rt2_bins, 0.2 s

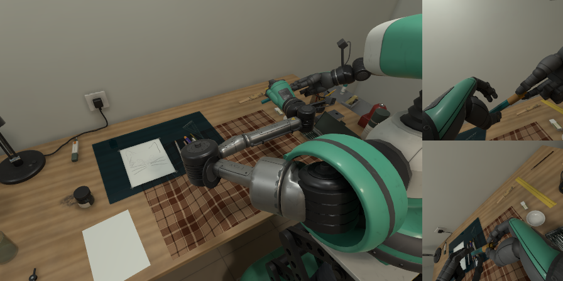R 491 -147 266, 22 93 -30, 77 -35 -53, 10, tips 16 34 124, 23 57 125, 6 60 125, -10 43 56, -22 42 51. L 494 -69 258, 66 -34 -67, -72 -6 -69, 29, tips 16 -25 124, 24 -68 126, 6 -68 125, -10 -41 59, -22 -40 53. Base. Camera -58 508 738, 64 -35 -68, -47 -88 1

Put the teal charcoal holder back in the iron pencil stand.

0 127 101 129 118 131 128 255 128 128 128 128 128 128 128 128 128 128 128 128 128 128 128 120 137 137 128 128 128 175 128 128 128 128 128 128 128 128 128 128 129 130 128 128 130 128 128 128
